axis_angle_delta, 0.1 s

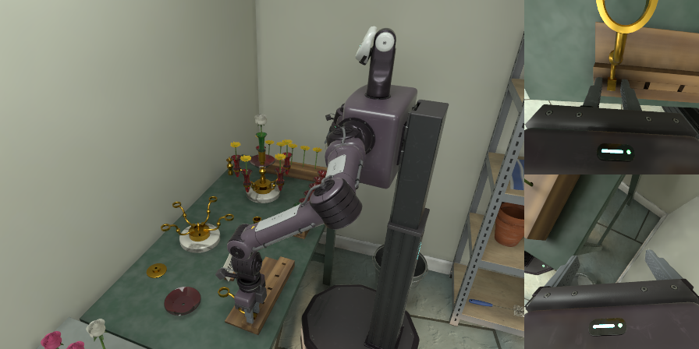R 380 -534 90, 26 27 -93, 71 -71 0, 110. L 210 550 45, -4 -1 -100, 10 -99 0, 30. Base. Camera -219 1188 984, 44 -74 -51, -87 -50 -3

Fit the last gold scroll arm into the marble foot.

right position: 0.0 0.0 0.0
left position: 0.0 0.0 0.0; rotation: 0.32 -0.93 0.17 0.2; gripper: 0.7
